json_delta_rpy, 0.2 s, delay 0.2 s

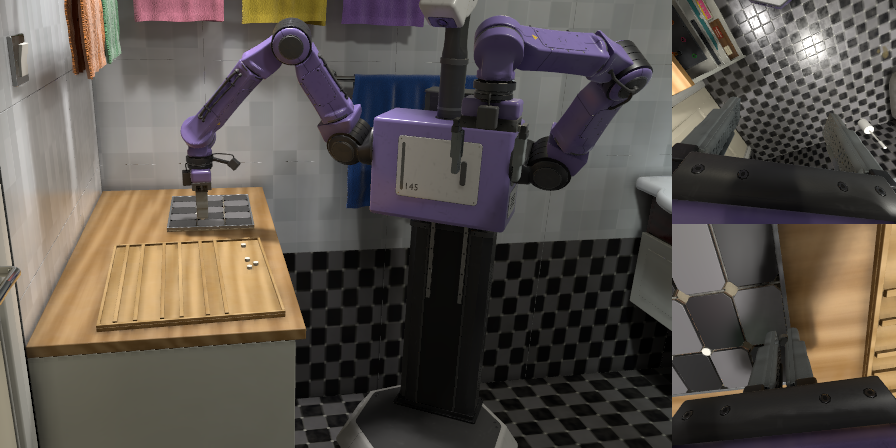R 234 -590 49, 1 1 -100, 81 59 1, 11. L 485 172 317, 0 0 -100, 0 100 0, 94. Base. Camera 1621 366 597, -87 -36 -33, -39 92 3

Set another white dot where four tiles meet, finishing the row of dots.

{"right": {"position": {"x": -3.5, "y": -5.0, "z": -5.5}, "grip": 0.08}}
